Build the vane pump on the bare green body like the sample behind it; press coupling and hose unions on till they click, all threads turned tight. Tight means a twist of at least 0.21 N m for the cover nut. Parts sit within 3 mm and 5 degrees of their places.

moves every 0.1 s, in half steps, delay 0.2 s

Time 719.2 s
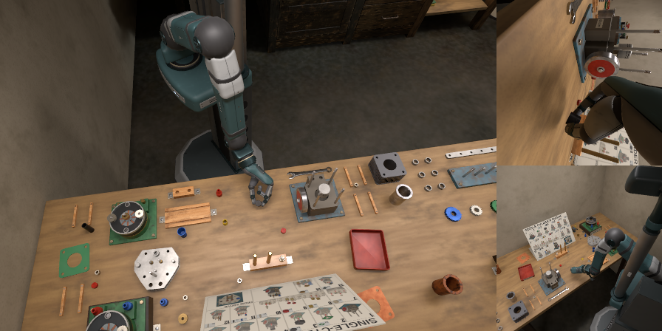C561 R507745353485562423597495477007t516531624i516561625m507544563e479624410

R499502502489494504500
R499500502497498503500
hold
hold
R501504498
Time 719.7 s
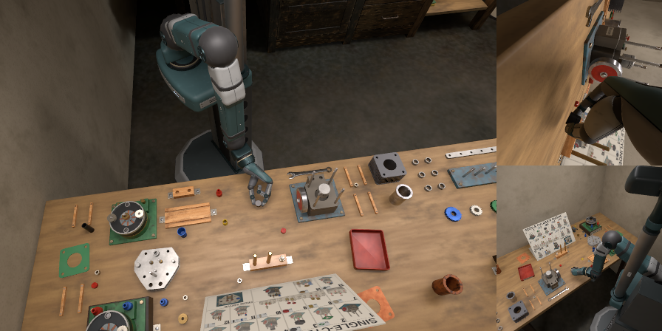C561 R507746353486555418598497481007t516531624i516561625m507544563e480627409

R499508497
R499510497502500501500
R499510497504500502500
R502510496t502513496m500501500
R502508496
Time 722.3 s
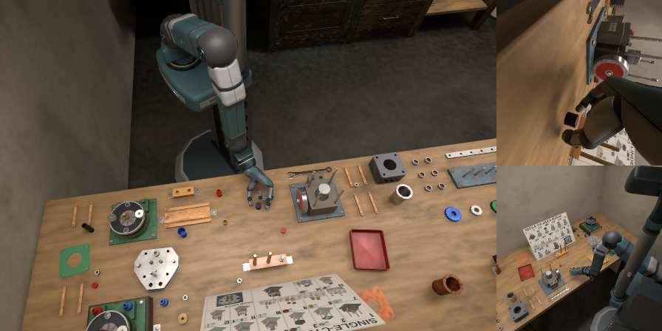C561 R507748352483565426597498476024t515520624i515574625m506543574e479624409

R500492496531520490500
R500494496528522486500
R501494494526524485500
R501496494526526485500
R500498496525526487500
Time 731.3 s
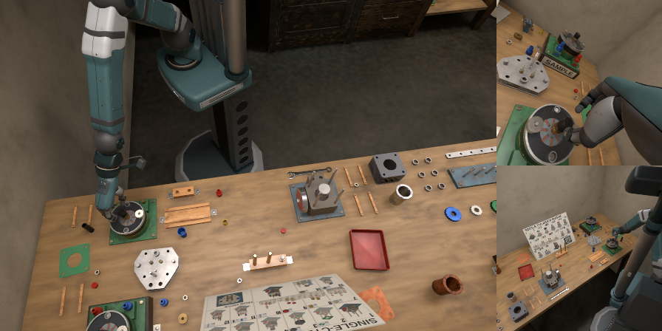C561 R397718336498600495469495405019t515523624i516571625m506544574e421600421

R494502484516500494500
R496502485516500494500
R494504484516500494500
R494504484516500494500
R495504487513502495500
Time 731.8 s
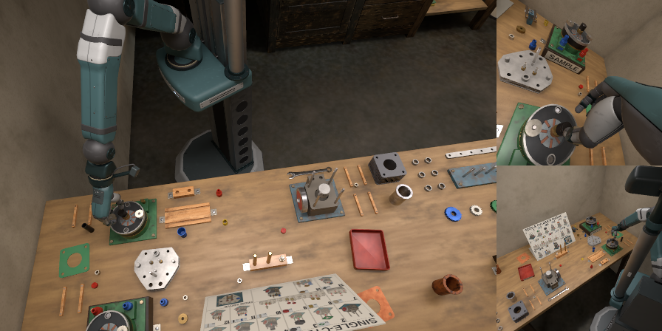C561 R396719333503600509469510406019t515523624i516571625m506544574e420603417

R499502493508500497500
R499500497503500499500
hold
hold
R501508503
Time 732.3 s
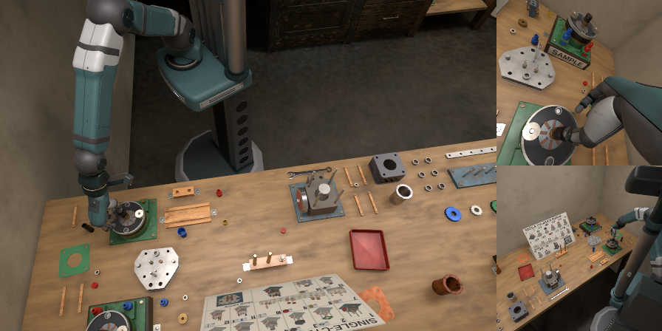C561 R395720330506598519469520407019t515523624i516571625m506544574e419607414

R501518503
R501524503
R499524502
R500528500t499502500
R498532499t499505500
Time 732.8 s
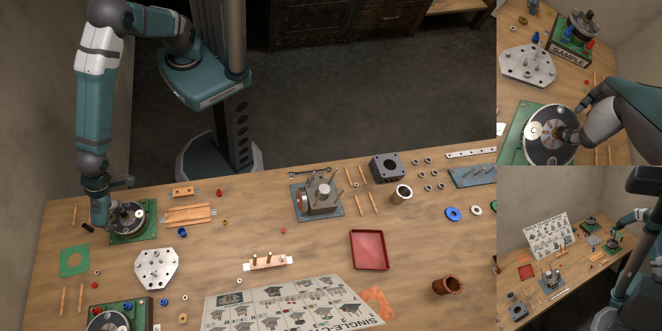C561 R395723331506598519469520407023t516520624i516571625m506544574e419608413

R499542502t499507500
R500548504t499509500
R499550506t499512500
Rt499513500
Rt499515499
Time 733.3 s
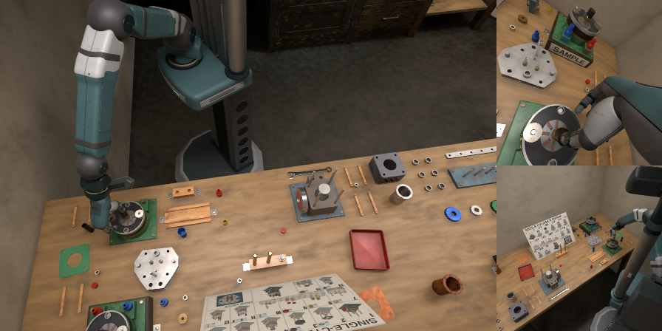C561 R395724330507598520469521408028t515515624i516571625m506544574e418610411

Rt499517499
Rt499518499
Rt499519498
R501548507t499520498
Rt499521498
R500542504t499522497
R498534504t499523497
R497528501t499523496
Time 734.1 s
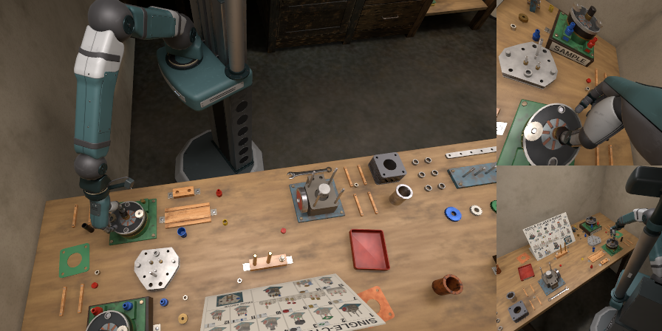C561 R395723330508597521468523408025t516517625i516571625m506544574e418610411

R496522500t498523496
R496520498t498523495
Rt498523495
Rt498523495
Rt498524494
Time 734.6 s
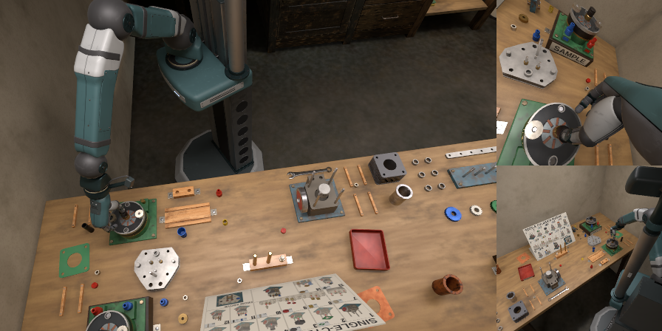C561 R395723331507598521468522408022t516520625i516571625m506544574e418610412

hold
R495520496t498524494
R496512498
R496508498t499512497
R497504497t500506498
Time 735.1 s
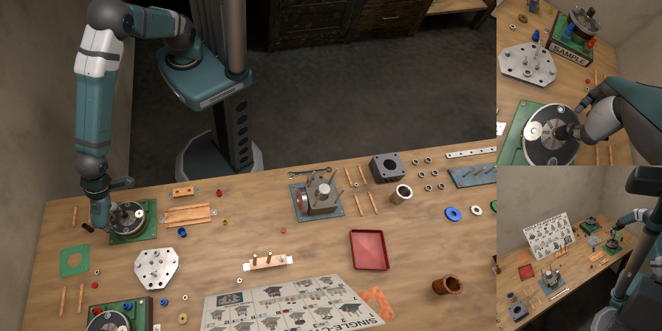C561 R395724331507598520469521407007t514535622i516571625m506544574e418609412

R497500497t500499500
R500494500t501486503
R499494502t501483504
hold
Rt501492501
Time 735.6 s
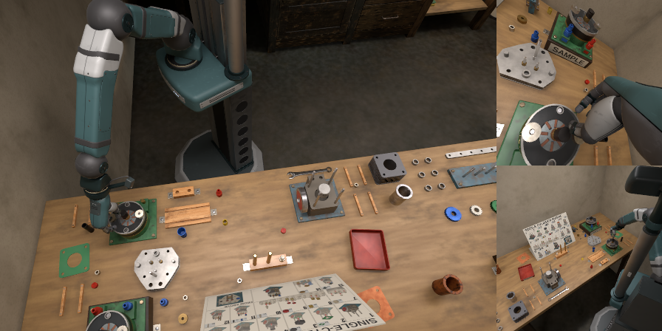C561 R395723330506598519469520407008t514534622i516571625m506544574e418609412

hold
hold
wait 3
R500502500
hold
hold
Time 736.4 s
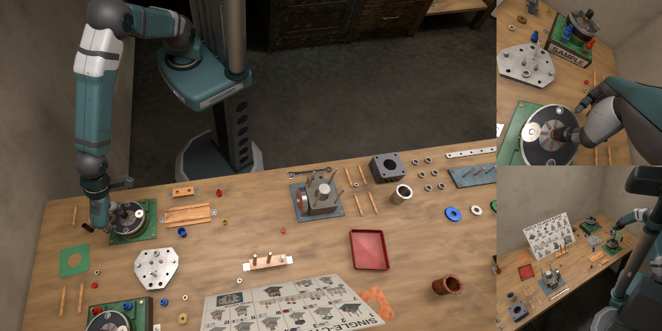C561 R395723330506598519469520407019t515523624i516571625m506544574e418609412

hold
R502508501
R502516501
R502522501t500500501
R502530501
R501538503
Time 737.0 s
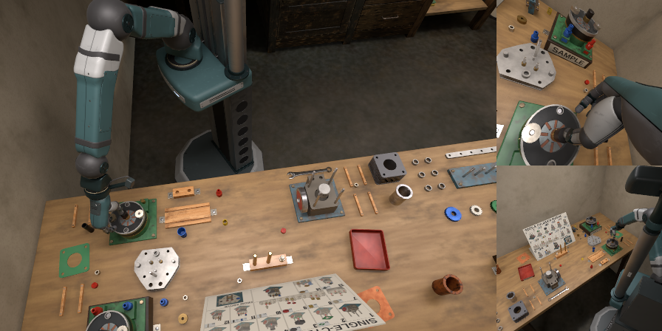C561 R395724330506598518469519407021t515522624i516571625m506544574e418609412

R500544504
R500538504t502504500
R501538507
Rt502506500
hold
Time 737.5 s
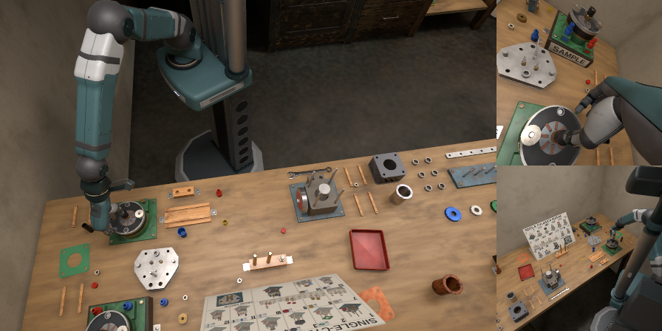C561 R395725329507598520469521407023t514519624i516571625m506544574e418611410

Rt503507501
Rt503508501
hold
Rt504509500
hold
Rt504509499
Rt504510499
R501534507
R502514505t504510499
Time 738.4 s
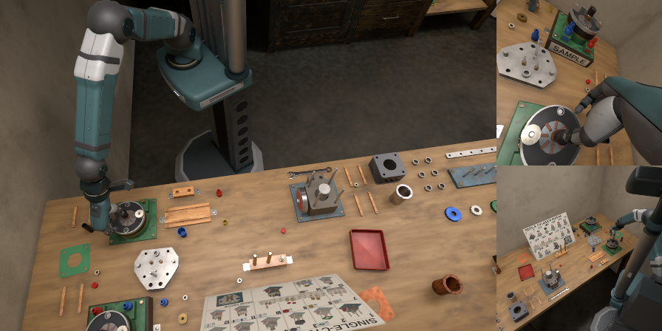C561 R395725329507598520469521407022t514521625i516571625m506544574e418611410

R506494507t503507499i500499500
R527482514492496503500t501507499i500496500m500500499
R550478524490492502500t500508498i501491499m500500497
R575490538489488504500t500511497i501487497
R592510543489484504500t499496500i499501500m500500501
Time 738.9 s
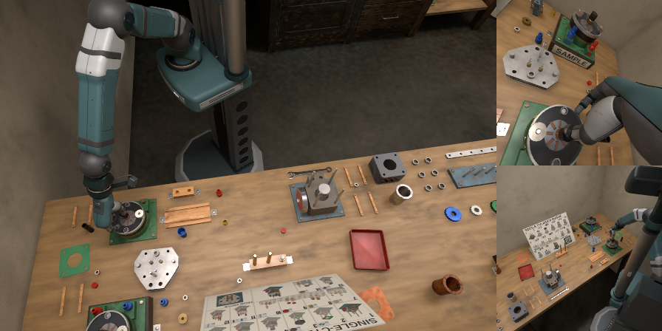C561 R400722332505598517471518406011t516530624i516567625m506544573e421606414

R600518546490482502500i499505501
R602518547490482502500t499492502
R603518548488480501500
R604520546489480500500
R604520546489480500500
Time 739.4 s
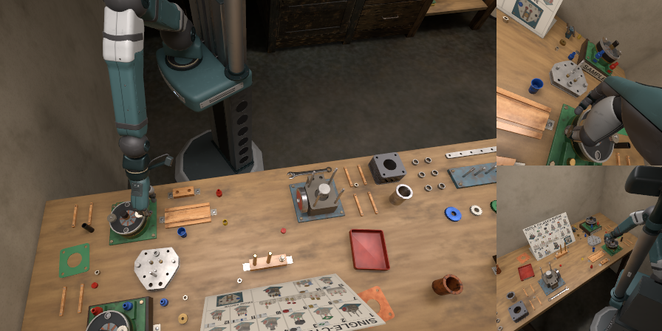C561 R422725343501600509485509402014t515527624i515567625m506544574e430600419

R604520546489478500500
R604520546489476500500
R604518546490476498500
R605520549490476498500
R600518546490476498500
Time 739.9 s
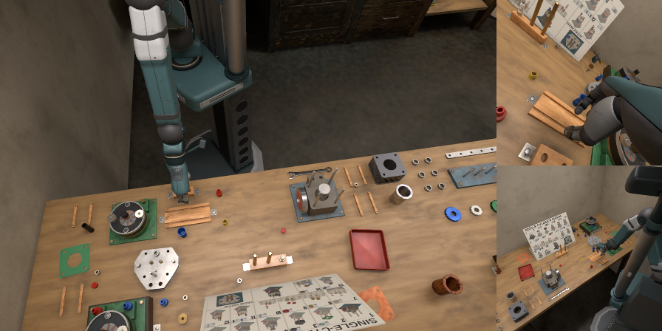C561 R449730355500600498506498400015t515526624i515567625m506544574e441597420

R583516539492480499500
R562512527495484498500
R536506514
hold
hold
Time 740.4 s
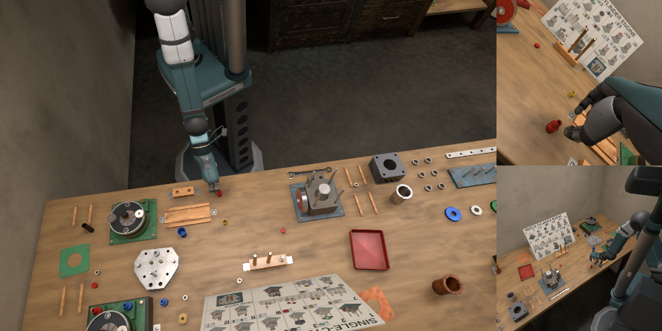C561 R469734364502600491524491403015t515526624i515567625m506544574e452599420

hold
hold
R500504500
R503524499
R503546497500498500500
R503550497
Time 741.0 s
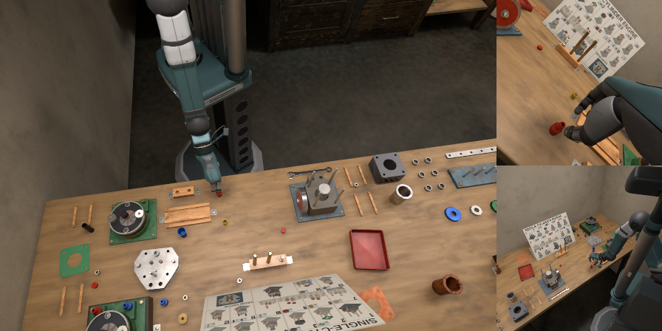C561 R470735364502600491524491403015t515526624i515567625m506544574e453600419

R501540498
R500522500500500500500
hold
hold
hold
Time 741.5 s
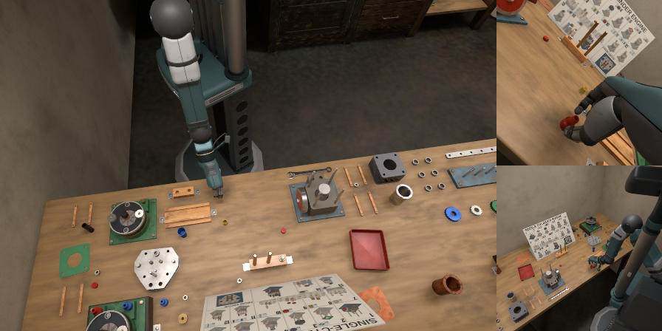C561 R471744364502600491524491403015t515526624i515567625m506544574e455608411

hold
Rt500506500i500496500
hold
Ri500496500
Rt500505500i500496500
Rt500504500i500496500
Rt500504500i500496500
Rt500504500i500496500
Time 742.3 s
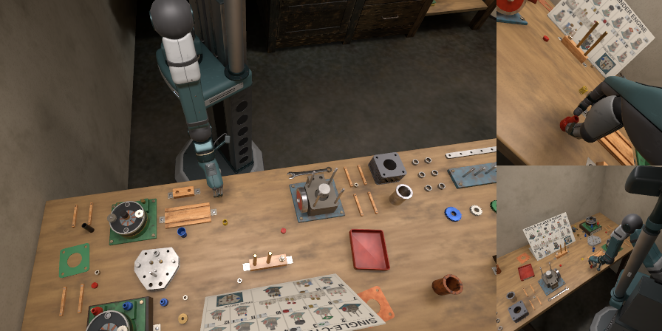C561 R471744364502600491524491403006t515532624i516563625m506544574e455608411

Rt500504500i500496500
Rt500502499i500498499
Rt501505498i501495498m500500499
R499496497t501508497i501492497m500500497
R495480482500502500500i501493498
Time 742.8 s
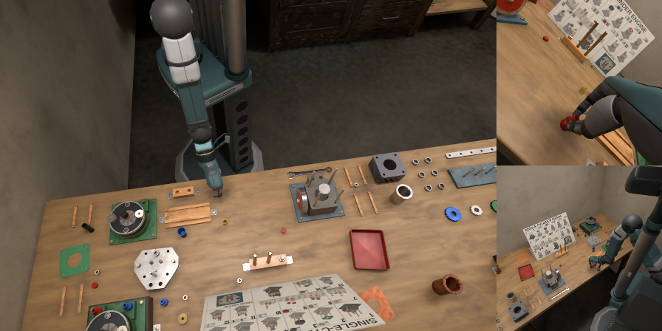C561 R471744364502600491524491403001t515536625i516559626m506544574e455608411

R489460465500504500500i501493498m500500497
R485452441500506500500m500500497
R478452420500508500500m500500497
R476452411500510500500m500500497
R475450408500510500500
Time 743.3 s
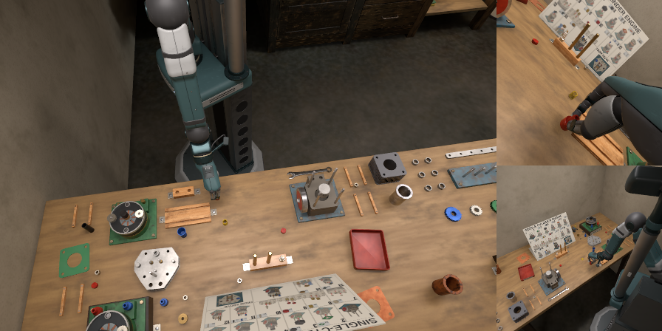C561 R469737356502600491522491403000t515537624i516558625m506544570e452604415

R475450408500508500500m500500497
R475452408500508500500
R474452410498508499500
R474454414497506501500m500500497
R479462429499504502500
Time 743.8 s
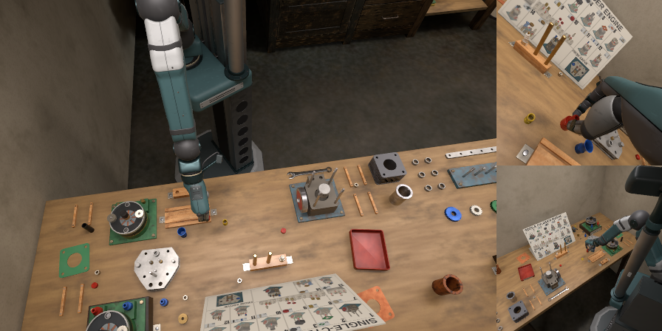C561 R463725332501600492514492401000t515537624i516558625m507544566e448603415

R486472448500504500500
R491484470
hold
hold
hold
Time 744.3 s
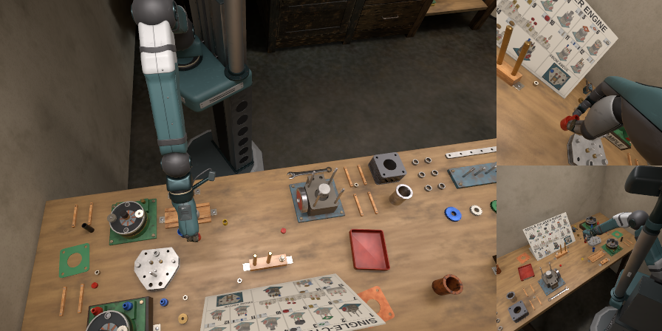C561 R459716315501600492510492401000t515537624i516558625m507544563e445605412

B502500496
B507500486
B515500472
R494500499 B522499460
B528499452
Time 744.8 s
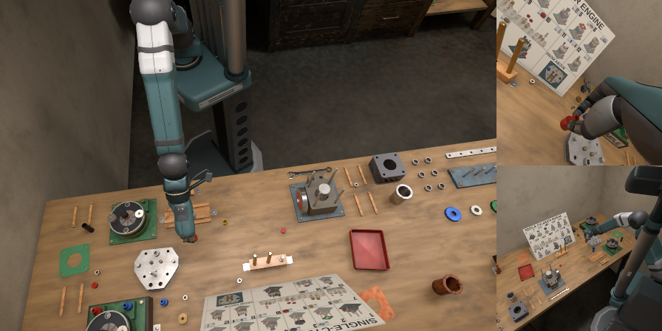C561 R454716315500600491507491401000t515537624i516558625m507544563e443605411

B533499445
B536499438
B537499433
R497500501 B537499432
B535499436
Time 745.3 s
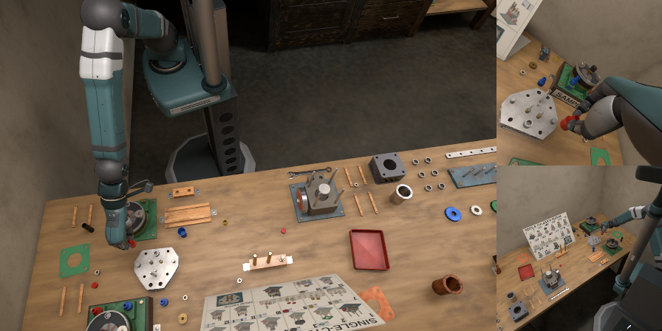C561 R398716311499600491483491402000t515537624i516558625m507544563e407605408

B530499443
B524500453
R504498502 B518500465
B511500478
R502500501 B502500490
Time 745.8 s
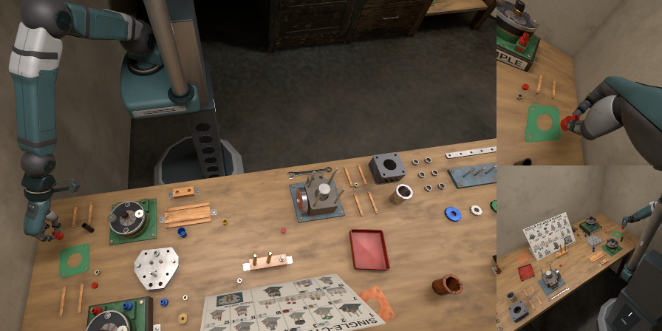C561 R351716318497600492464491407000t515537624i516558625m507544563e383605410

R504500500 B492500493
R504498500 B481501487
B471501478
R498498504 B462502472
B454502468
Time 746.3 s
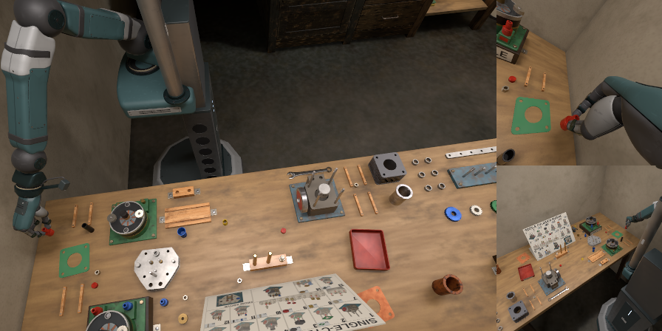C561 R346716321497600492460491409000t515537624i516558625m507544563e381605412

B447502465
B441503463
R500500500 B436503460
B432503460
B430503459
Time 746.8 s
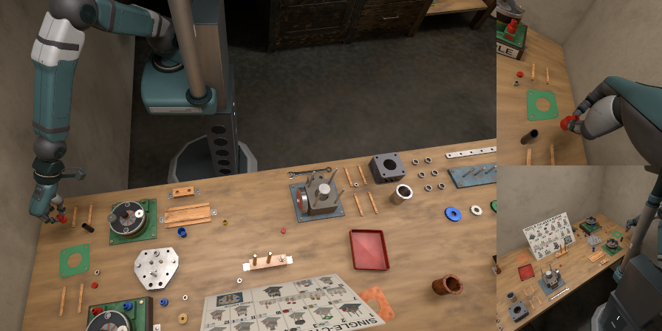C561 R354716332496600492450491414000t515537624i516558625m507544563e400605418

B431503458
B433503460
R497500501 B437503463
B442503466
B449502471
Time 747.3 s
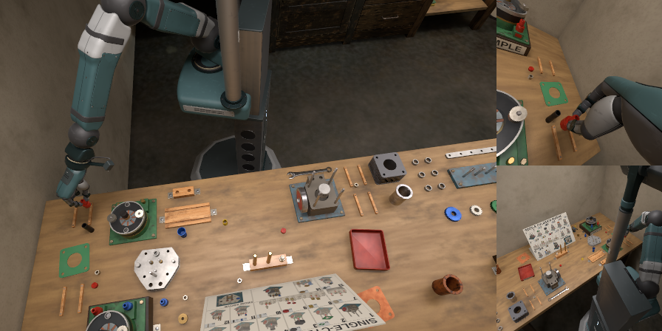C561 R370716344494600493437491423000t515537624i516558625m507544563e428605422

B456502476
B465501480
R500500500 B474501486
B485501492
hold
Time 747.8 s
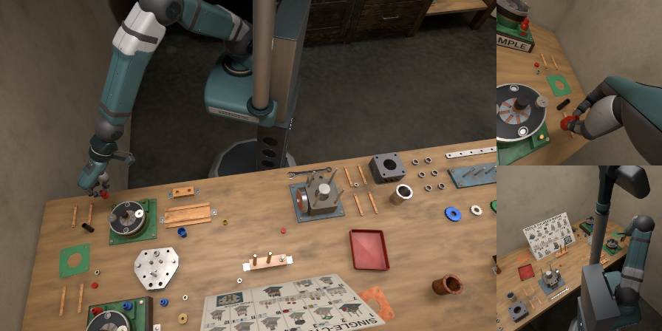C561 R382716351494600494429491430000t515537624i516558625m507544563e449605422

R498500499
hold
hold
R502522501 B500500500
R500544500501502498500
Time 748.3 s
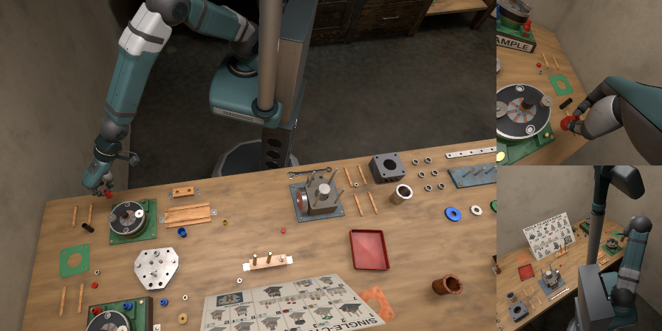C561 R384716351494600494428491431000t515537624i516558625m507544563e452605421

R500550500
R501540498
R502522501
hold
hold
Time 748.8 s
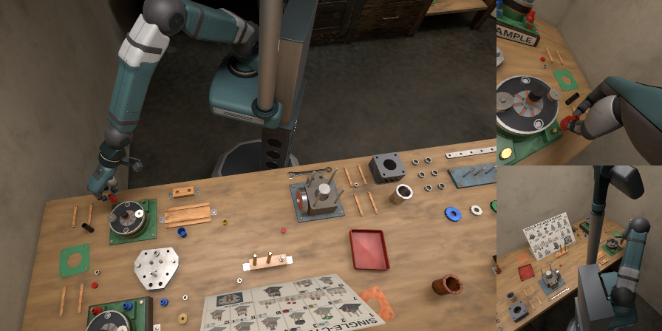C561 R385726351495600494428492432000t515537624i516558625m507544563e449611418

hold
hold
hold
R500498500
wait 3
R499520497500500500500
R499540497
R500544500501500498500
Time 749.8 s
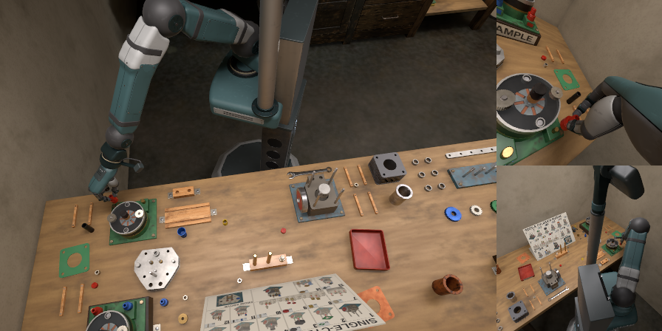C561 R385726351495600494428492432000t515537624i516558625m507544563e448612417

R500534500
R500526500
R500520500
hold
hold
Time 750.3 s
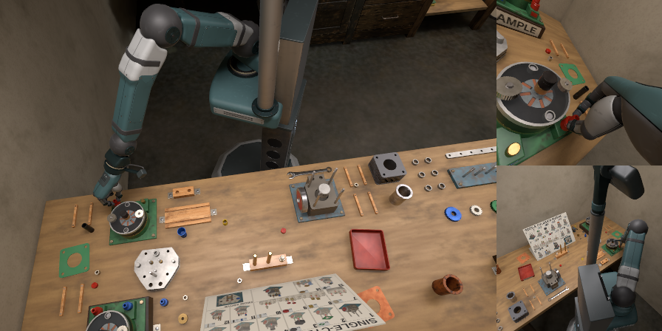C561 R384736351495600495427493432000t515537624i516558625m507544563e445618415

R502500501
hold
hold
hold
R499506502t502513495i502487495m500501501
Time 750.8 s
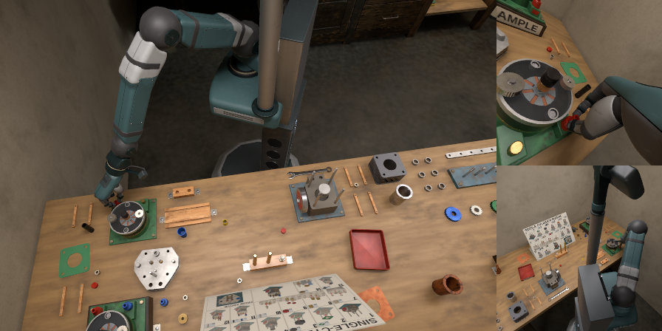C561 R385737351495600494427493432000t515537624i516558625m507544563e445618415

R499514502t503521491i504479491
R500518500t503523491i504478490m500501500
R500522500
R500526500t503522491i503478490
R500532500
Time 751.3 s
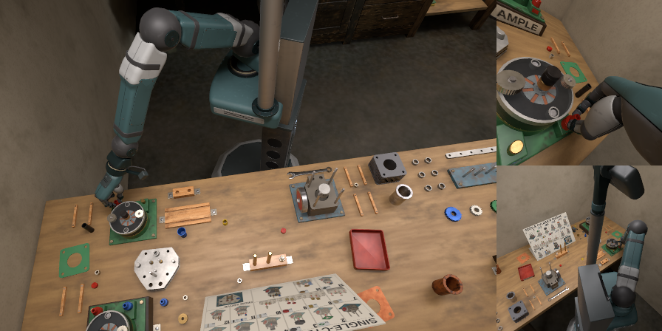C561 R384738351495600494427492432000t515538623i517558625m507545564e445619414

hold
R500532500
hold
hold
R498516499
R498504499t502517494i503483494
